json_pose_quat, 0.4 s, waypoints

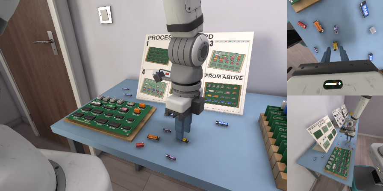R 346 -247 37, -1 0 -100, 86 -51 -1, 29. Base. Camera -12 -221 324, 88 20 -44, 19 -98 -6
{"arm": {"position": [0.346, -0.247, 0.037], "rotation": [0.001, -0.868, -0.497, 0.006], "gripper": 0.029}, "base": [0.000, 0.000, 0.000]}

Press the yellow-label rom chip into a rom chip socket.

{"arm": {"position": [0.345, -0.246, 0.018]}}
